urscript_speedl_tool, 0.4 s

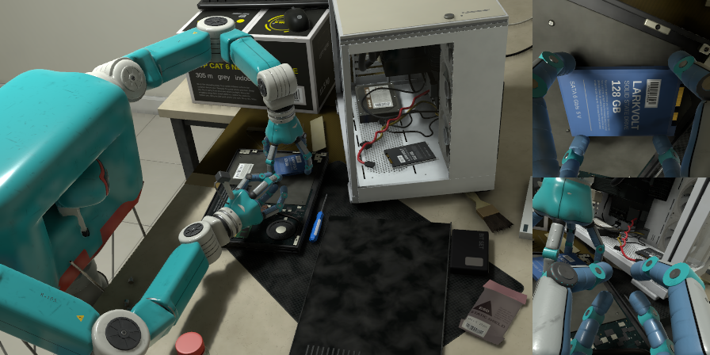R -96 839 1111, 70 -6 71, 64 48 -60, 26, tips 0 -19 123, 20 0 123, 0 20 123, -20 0 124. L -70 898 1264, 0 100 0, 63 0 77, 99, tips 0 58 124, 56 0 123, 0 -54 123, -54 0 123. Camera 936, -8 59 80, 99 14 0

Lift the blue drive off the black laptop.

speedl(in_tool([0.000, 0.000, 0.000, 0.00, 0.00, 0.00]), a=5) # right
rq_move(203) # right
set_thumb([0.000, 0.000, 0.000]) # right
set_index([0.000, 0.000, 0.000]) # right
set_middle([0.000, 0.000, 0.000]) # right
set_ring([0.000, 0.000, 0.000]) # right
speedl(in_tool([-0.001, -0.001, -0.013, 0.00, 0.00, 0.00]), a=5) # left
rq_move(85) # left
set_thumb([0.000, 0.000, 0.000]) # left
set_index([0.000, 0.000, 0.000]) # left
set_middle([0.000, 0.000, 0.000]) # left
set_ring([0.000, 0.000, 0.000]) # left
